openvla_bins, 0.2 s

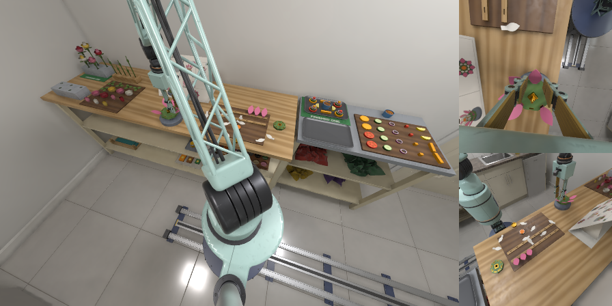R -350 -294 976, 0 55 83, -33 78 -52, 45. Base. Camera 745, 0 -58 -81

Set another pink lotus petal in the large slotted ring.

141 116 116 128 126 126 65 128 128 128
